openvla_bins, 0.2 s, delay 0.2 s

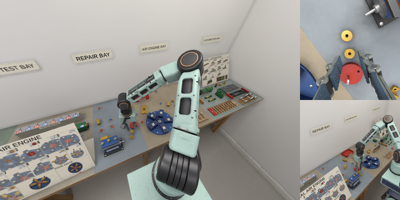R -136 202 720, 0 70 71, -99 9 -9, 37. Base. Camera 714, 0 -70 -71

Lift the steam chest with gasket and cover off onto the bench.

120 111 98 127 145 146 68 128 128 128
